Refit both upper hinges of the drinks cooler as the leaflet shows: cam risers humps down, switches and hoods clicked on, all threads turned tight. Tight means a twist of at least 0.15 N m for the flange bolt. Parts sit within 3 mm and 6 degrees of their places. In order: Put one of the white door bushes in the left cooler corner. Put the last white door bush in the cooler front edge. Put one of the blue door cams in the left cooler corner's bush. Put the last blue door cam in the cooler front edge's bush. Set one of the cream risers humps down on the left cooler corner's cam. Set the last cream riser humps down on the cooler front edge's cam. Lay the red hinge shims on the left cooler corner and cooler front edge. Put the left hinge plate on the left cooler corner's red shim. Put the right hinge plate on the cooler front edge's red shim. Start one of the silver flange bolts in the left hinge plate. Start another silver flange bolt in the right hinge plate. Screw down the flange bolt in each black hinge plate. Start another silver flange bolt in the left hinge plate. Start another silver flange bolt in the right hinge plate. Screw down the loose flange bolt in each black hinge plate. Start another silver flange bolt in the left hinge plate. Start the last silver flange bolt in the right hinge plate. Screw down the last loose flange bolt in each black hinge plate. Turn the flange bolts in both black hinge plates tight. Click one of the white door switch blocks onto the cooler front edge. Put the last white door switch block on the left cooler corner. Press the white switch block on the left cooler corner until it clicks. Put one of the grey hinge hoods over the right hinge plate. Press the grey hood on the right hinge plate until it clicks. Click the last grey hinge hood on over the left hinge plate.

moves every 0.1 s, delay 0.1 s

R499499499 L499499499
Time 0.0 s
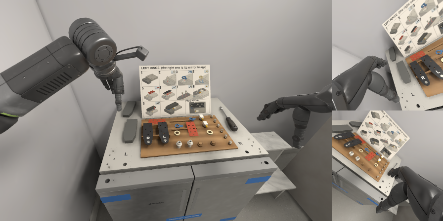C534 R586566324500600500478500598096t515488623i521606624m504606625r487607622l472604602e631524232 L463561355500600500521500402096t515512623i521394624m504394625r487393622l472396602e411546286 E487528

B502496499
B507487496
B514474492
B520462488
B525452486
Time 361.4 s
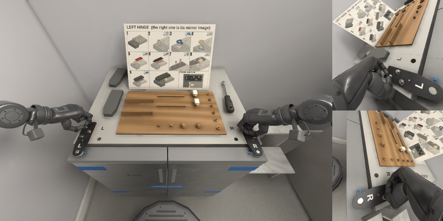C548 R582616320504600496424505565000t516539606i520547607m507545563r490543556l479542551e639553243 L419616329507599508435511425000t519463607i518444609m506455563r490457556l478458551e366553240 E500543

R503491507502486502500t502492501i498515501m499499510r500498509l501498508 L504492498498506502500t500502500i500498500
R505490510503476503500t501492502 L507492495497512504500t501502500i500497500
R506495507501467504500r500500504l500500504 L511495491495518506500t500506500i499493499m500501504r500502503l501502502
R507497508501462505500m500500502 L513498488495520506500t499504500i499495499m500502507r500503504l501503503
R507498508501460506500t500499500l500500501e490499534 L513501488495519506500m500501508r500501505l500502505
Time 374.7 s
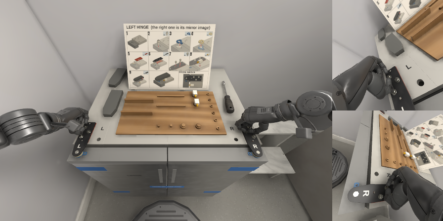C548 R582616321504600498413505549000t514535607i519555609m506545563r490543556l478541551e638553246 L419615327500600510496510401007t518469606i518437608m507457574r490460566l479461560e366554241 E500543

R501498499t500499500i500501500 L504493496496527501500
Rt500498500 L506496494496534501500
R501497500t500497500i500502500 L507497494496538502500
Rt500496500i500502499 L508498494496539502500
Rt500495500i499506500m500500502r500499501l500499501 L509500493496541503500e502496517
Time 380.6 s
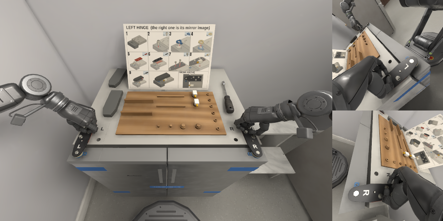C548 R582616321504600498413505550006t517532607i518562608m506543574r490540566l479539560e638553246 L425616322496600501402496518000t521464607i518444609m507455565r490458557l478459552e372552262 E500543

Lt501475482i506524481r500499499
L499501499500504500500
L499501499500509500500t501474480i507525479m500500499
L499501499500509500500
L499501499500505500500i507526478r500500499
hold
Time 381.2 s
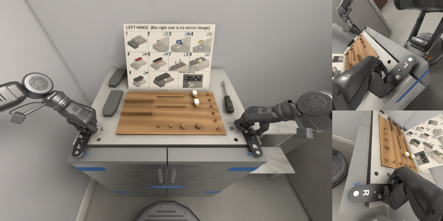C548 R582616321504600498413505550006t517532607i518562608m506543574r490540566l479539560e638553246 L425616322496600501404496527000t522464607i518443609m507455563r490457557l478458551e372552264 E500543

hold
L499501499500506500500
L499501499500510500500
L499501499500509500500t499474479i507526477
hold
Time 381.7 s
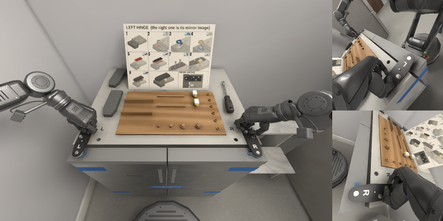C548 R582616321504600498413505550006t517532607i518562608m506543574r490540566l479539560e638553246 L425616322496600502406496533000t523464607i518443609m507455563r490457556l478458551e373552265 E500543

hold
L499501499500506500500e503497506
L499501499500510500500
L499501499500509500500
hold
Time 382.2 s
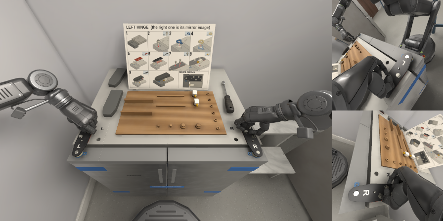C548 R582616321504600498413505550006t517532607i518562608m506543574r490540566l479539560e638553246 L426616322496600502409496542000t523463607i518443609m507455563r490457556l478458551e374551267 E500543

hold
Lt497479486i505522484
L498500499500496501500t499492496i502508496
L498499499500477501500t500501500i500499500
L498498499500457500500t500502500
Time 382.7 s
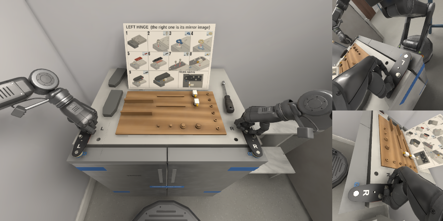C548 R582615321504600498413505550006t517532607i518562608m506543574r490540566l479539560e638553245 L425616322496600502409495541000t523464607i519443609m507455563r490457556l478458551e373551266 E500543

L497498499500445500500t500502500i499498500
L498498500500444499500t500503500i499497500e485498460
L500498500501463499500t499506500i499493500m500500502r500501501l500501501
L501499500501484499500t497504500i499494499m500501505r500502504l500502504
Lt496502500i500497499m500500506r500501503l500501503
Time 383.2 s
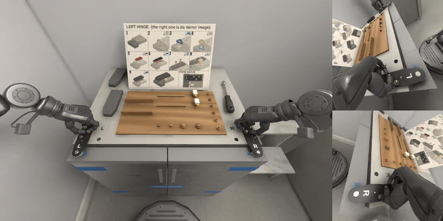C548 R582615321504600498413505550006t517532607i518562608m506543574r490540566l479539560e638553246 L425615322496600499406495467007t522468607i518438609m507455564r490458557l478459552e368551251 E500543

Li500501499m500500506r500501507l501501506
Lt497499499m499500506r500501505
L500500499500497500500r500501505l501501504
L500501499500491500500m500501503r500500502l500500502
L500502499500490500500t500496500i501506500r500500502
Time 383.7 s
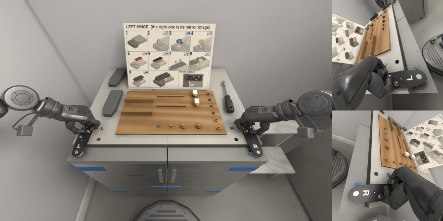C548 R582615321504600498413505550006t517532607i518562608m506543574r490540566l479539560e638553245 L425616322496600498407496463007t518468606i518437608m506456573r490460565l479461559e367551250 E500543

L500501500500494500500m500500501l500500501
L500500500500498500500t500496500
Li501506499
hold
Lt500499498i500504497
Lt500498498i500504497m500500499r500500498l501500499
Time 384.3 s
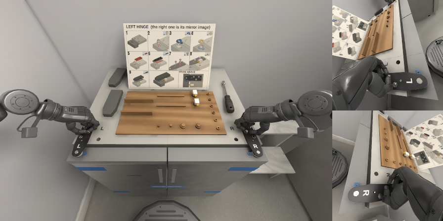C548 R582615321504600498413505550006t517532607i518562608m506543574r490540566l479539560e638553245 L425616322496600498410496456000t518465607i519444609m506457574r490460566l478461560e367551249 E500543

Lt501495497i501506496m500500498l501500498
Li502507497m500500497r500500497
Lt501494498m500500497l500500498
Li501508496r500499498
Lt500493497i500509495l500499498
Lt500492496i501509495m500500499
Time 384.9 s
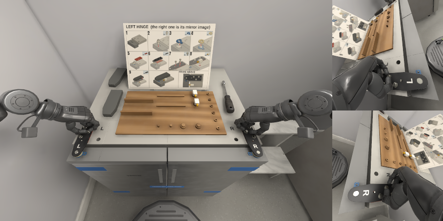C548 R582615321504600498413505550006t517532607i518562608m506543574r490540566l479539560e638553245 L425616322496600498410496456000t518465606i519444609m506456570r490459563l479461557e367551249 E500543

hold
Lt501491496i502510494m500500499r500500499
Lt501491495i502511493
hold
Lt501489494i502512492m500500499r500500499l500500499
hold
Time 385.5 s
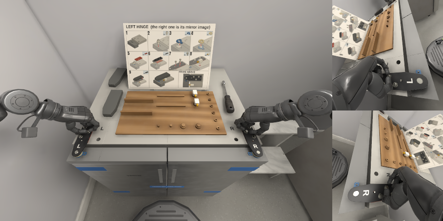C548 R582615321504600498413505550006t517532607i518562608m506543574r490540566l479539560e638553245 L425616322496600498410496456000t518465606i522444608m506457569r490459561l479460556e367551249 E500543

Lt501488494i499513492
Lt502487493i501514491
hold
Lt503486492i501515490m500500499r500499499
hold
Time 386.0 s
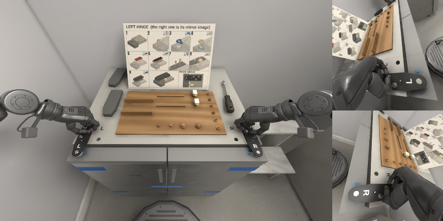C548 R582615321504600498413505550006t517532607i518562608m506543574r490540566l479539560e638553246 L425616322496600498410495456000t516464606i519444609m506456568r490459561l478460555e367551249 E500543

Lt504485491i503517489l500500499
L499500501500500500500
L499500501500505500500t504484490i503518488m500499499
L499500501500511500500t505483490r500500499
L499500501500515500500
L499500500500515500500t504482489i504519487m500500499
L499500500500515500500
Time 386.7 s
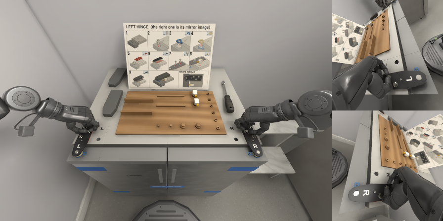C548 R582615321504600498413505550006t517532607i518562608m506543574r490540566l479539560e638553246 L425616322496600498405495468000t517465606i519444609m506456567r490458559l478460554e368551251 E500543

L499500500500515500500t503481488i504519486l501499499
L499500500501515500500
L499500500501516500500t503480487i505520485r500500499
L499500500500516500500
L500500500500516500500t502479486i505521483m500500499
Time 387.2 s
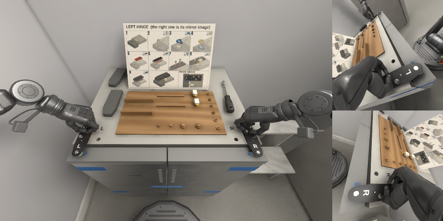C548 R582615321504600498413505550006t517532607i518562608m506543574r490540566l479539560e638553245 L425616322496600500400496494000t519464606i518444609m506456566r490458559l479459553e369551256 E500543

L500500500500515500500
L499500499500515500500t501478485i505522482r499499499l500500499
L499500499500510500500
Lt500477484i506523481m500500499
hold
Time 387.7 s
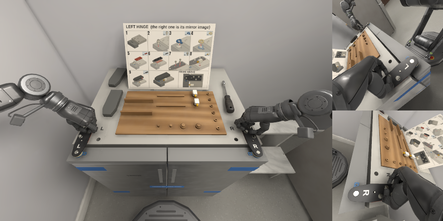C548 R582615321504600498413505550006t517532607i518562608m506543574r490540566l479539560e638553245 L425616322496600501402495518000t521464607i518444609m506456565r490458558l479459552e371551262 E500543

Lt500476483i506524479r500500499
hold
L499500499499503500500t500475482i506525478
L499500499500508500500e503497506
L499500499500510500500t500474481i507526477m500499499l500499499
hold
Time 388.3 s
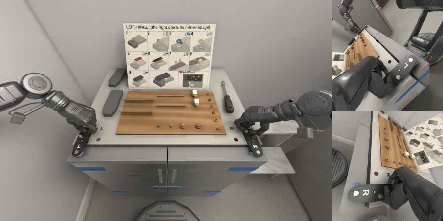C548 R582616321504600498413505550006t517532607i518562608m506543574r490540566l479539560e638553245 L425616322496600501403495524000t522464607i518444610m506456564r490458557l478459552e372551263 E500543

Lt499474480i507527475r500499499
L499501499
hold
L499501499500501500500
L499501499500506500500
L500501499500510500500
L500501499499508500500
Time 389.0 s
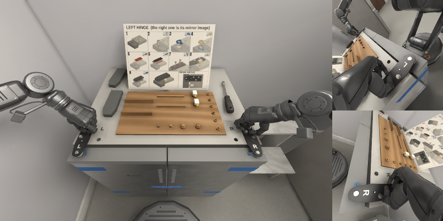C548 R582616321504600498413505550006t517532607i518562608m506543574r490540566l479539560e638553246 L425616322496600502405495530000t522464607i518443610m506455563r490457556l478458551e373551265 E500543

hold
L499501499500501500500
hold
hold
L499501499500506500500
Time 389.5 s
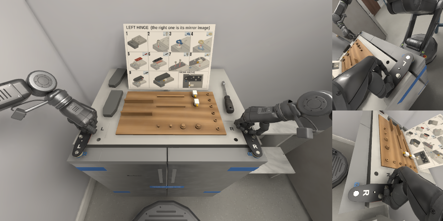C548 R582616321504600498413505550006t517532607i518562608m506543574r490540566l479539560e638553246 L425616322496600502407496536000t523464607i518443610m506455563r490457556l478458551e374551266 E500543

L499501499500510500500
L499501499500509500500
Lt497475480i507527474
L499501499
hold
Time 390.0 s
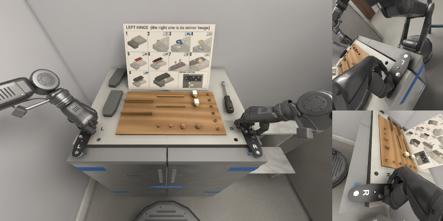C548 R582616321504600498413505550006t517532607i518562608m506543574r490540566l479539560e638553246 L426616322496600502411496545000t523464607i518443609m506455563r490457556l478458551e375551268 E500543

hold
L499500499t498486491i504516489
L499499499500496500500t501500500i500501500
L499498500500477500500t500501500i500499500
L498498501500456500500t500502500i500498500e485498469
L497498501500444500500t500503500i500497500
L498498500500445500500t500504500i500497500
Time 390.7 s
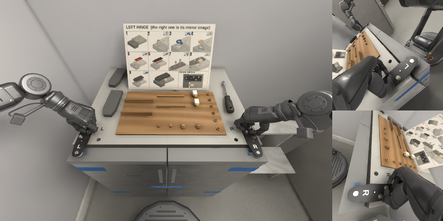C548 R582616321504600498413505550006t517532607i518562608m506543574r490540566l479539560e638553245 L425616322495600499400495498003t523465607i518442610m506455563r490457556l478458551e370551258 E500543

L500498500501463499500t498504500i499494499m500501504r500502503l501502502
L501498500501485499500t496502500i499496499m500500506r500501503l500501502
Lm500500506r500502507l501502506
Lt497500499i500500499m500500506
Lm500501504r500500504l500501503
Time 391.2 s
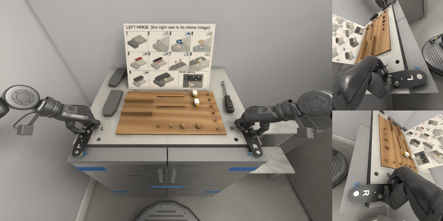C548 R582615321504600498413505550006t517532607i518562608m506543574r490540566l479539560e638553245 L425615322496600498406496466008t519469607i518437608m506455570r490459562l479460556e368551251 E500543

Lm500501504r500500502l500500502
L500500499500499500500t499500500m500500502r500500502l500500502
L499501499500495500500m500500502
L499503499500491500500
L499502499500492500500r500501501l500500501
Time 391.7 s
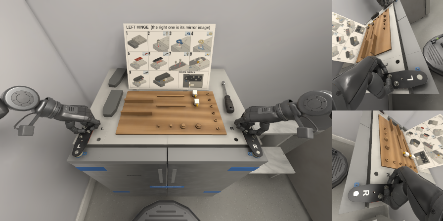C548 R582615321504600498413505550006t517532607i518562608m506543574r490540566l479539560e638553245 L425616322496600498408496462007t518468606i518437608m506456574r490459565l478461559e367551250 E500543

hold
hold
Lt500498500i500503500
Lt500495500i501505500
hold
Li501505500
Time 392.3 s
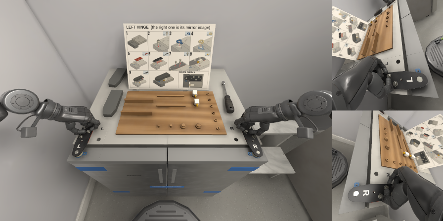C548 R582615321504600498413505550006t517532607i518562608m506543574r490540566l479539560e638553246 L425616322496600498410496457003t518466606i518440608m506456574r490460566l478461559e367552249 E500543

Li500505500
Lt500499500i499500500
Lt500503500i500501499
Lt501492495i502510494m500500498r500500499l501500499
Lt502487492i503515491m500500497r500500497l501500497
Lt502489494i503513493m500500497
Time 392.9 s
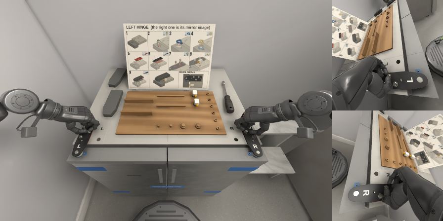C548 R582616321504600498413505550006t517532607i518562608m506543574r490540566l479539560e638553246 L425616322496600498410496457000t518464606i518443608m506456573r490460565l479461558e367552249 E500543

Lt502488493i503514492m500500497r500500497
Li503515491m500500497r500499497l500500498
Lt501487492m500500497
Lt502486491m500500497r500499498l500499498
Li503516490r500499498
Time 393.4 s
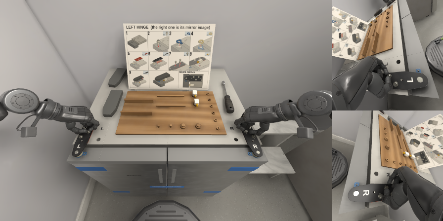C548 R582616321504600498413505550006t517532607i518562608m506543574r490540566l479539560e638553246 L425616322496600498410496457000t518464606i519443608m507456567r490459560l479460555e367552249 E500543

hold
Lt501485490i503517488l500500499
hold
Lt502483489i504518487m500500499
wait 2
Lt502482488i504520486r500499499
L500500499500504500500
L500500500500510500500t503481487i505521485m500499499l500499499
L500500499500515500500
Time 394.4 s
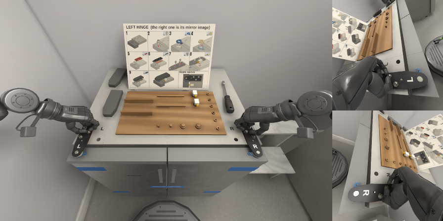C548 R582616321504600498413505550006t517532607i518562608m506543574r490540566l479539560e638553246 L425616322496600498407495463000t518464606i519443608m507456566r490458559l478459553e367552250 E500543

L500500499500517500500t502480486i505521484r500500499
L500500499500518500500
L500500499500518500500t501479485i505522483m500500499e505497515
L500500499500519500500
L500500498500519500500t501478484i506523482l501500499
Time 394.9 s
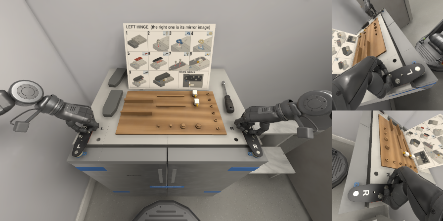C548 R582615321504600498413505550006t517532607i518562608m506543574r490540566l479539560e638553245 L425616322495600500400495492000t520463606i518443608m507455565r490458558l478459553e369551257 E500543

L500500498500519500500
L500500498500518500500t501477483i506523481m500500499r499499499
L500500497500515500500
Lt500476482i506524480
hold
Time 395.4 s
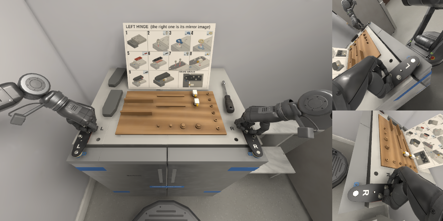C548 R582615321504600498413505550006t517532607i518562608m506543574r490540566l479539560e638553245 L425616322496600501402496517000t521463606i518443608m507455564r490457557l479459552e371551261 E500543

Lt500475480i506525479r500500499l500500499
hold
L499501497500502500500
L500501497500506500500
L500501497500510500500
L500501497500509500500
hold
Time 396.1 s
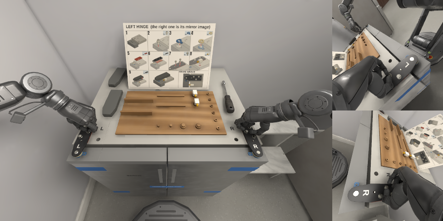C548 R582615321504600498413505550006t517532607i518562608m506543574r490540566l479539560e638553245 L425616323496600501403496523000t520463607i518443608m507455563r490457556l478459551e372551263 E500543

hold
L499500496t500480486i505521485m500500499
L499499496499498500500t500493496i502508496m500500499
L499498497499483500500t500501500i500499500m500500501
L498498497500467500500t500502500m500500501e489497474
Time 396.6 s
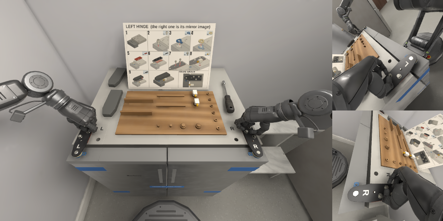C549 R582615320504600497413505550006t517532607i518562608m506543574r490540566l479539560e638553245 L425616322496600500402496519000t520464607i519443609m507455563r490457556l478459551e372551262 E500543

L498497497501457500500t500502500i499497500
L499497499501458500500t500503500i499497500
L500499500500472499500t500505500i499495500m500500501r500501501l500501501
Lt499504500m500501505r500502504l501502503
L500499500500498500500t498502500i500498499m500500506r500501504l501502505
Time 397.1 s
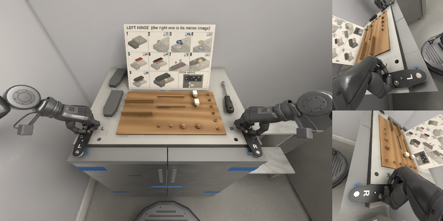C548 R582616321504600498413505550006t517532607i518562608m506543574r490540566l479539560e638553246 L425616322496600498406496466007t520468607i518438609m507456565r490458557l478460552e368551251 E500543

Lm500500506r500501507
Lm500500506
Lt499500500r500501505l500500502
L500500500500497500500r500500502l500500502
L500501500500492500500r500500502
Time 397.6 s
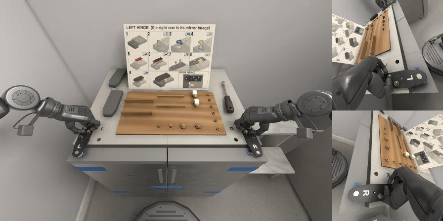C548 R582616321504600498413505550006t517532607i518562608m506543574r490540566l479539560e638553246 L425616322496600498407496465007t518469607i518438608m507456573r490460565l478461557e368551251 E500543

L500502500500492500500t500495500i501505500l500500503
L500501499500495500500
Li500505500
Li500505500l501500500
Lt500504500i500505500
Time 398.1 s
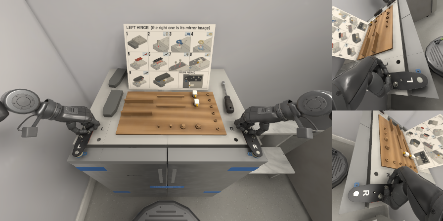C548 R582616321504600498413505550006t517532607i518562608m506543574r490540566l479539560e638553246 L425617322496600498410496457000t518464607i518442608m507456574r490460566l478461560e367552250 E500543

Lt500499498i501504498r500500499
Lm500500499r500500498l500500499
Lt500496498i501504497l500500498
Lm500500498r500500498
Lt501496498i501506497
Lt501495498m500500498r500500498l500499499
Li501507497
Lt500494497i501507496
Lt501493497i502508496m500500499r500499499l501500499
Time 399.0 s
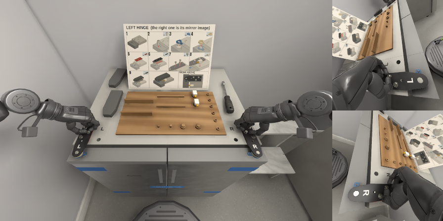C548 R582616321504600498413505550006t517532607i518562608m506543574r490540566l479539560e638553246 L425616322496600498410495458000t517465606i519444608m507456571r490460563l478460557e367551250 E500543

hold
Lt501492496i502509495m500500499
hold
Lt500491495i500510494m500500499r500500499
hold
Lt501490494i502511493l500500499
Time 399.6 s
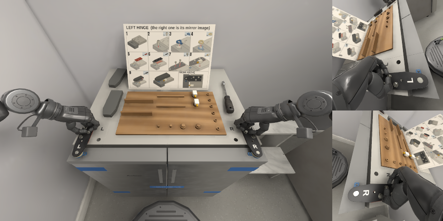C548 R582616321504600498413505550006t517532607i518562608m506543574r490540566l479539560e638553246 L425616322496600498410495458000t517465606i518444608m507456569r490459562l479460556e367551250 E500543

hold
Lt502488494i503513493m500500499
hold
Lt501487493i502514492r500499499
hold
Lt502486491i503515490m500500499l500499499
hold
Lt502485491r500500499
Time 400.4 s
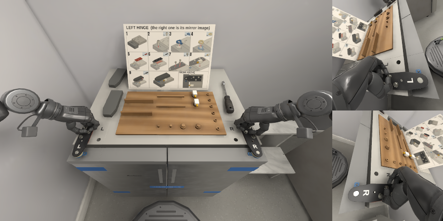C548 R582616321504600498413505550006t517532607i518562608m506543574r490540566l479539560e638553246 L425616322496600498410496458000t518465606i519444608m507456568r490458560l478459554e367551250 E500543

Lt502484490i503516489
L499500499500501500500
L499500499500507500500t502483489i503517488m500500499l500500499
L499500500501513500500
L499500500500517500500t502482488i504518487r500500499
L500500500500518500500
L500500499500518500500t501481488i504519487m500500499
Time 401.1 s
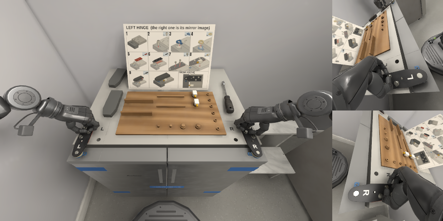C548 R582616321504600498413505550006t517532607i518562608m506543574r490540566l479539560e638553246 L425616323496600499404496471000t519464606i519444608m507456567r490458559l478459553e368552252 E500543

L500500499500518500500
L500500499500518500500t501480487i505520485r499499499e505497514
L500500499500518500500
L500500499500518500500t501480485i505521484m499500499l501500499
L500500498500517500500
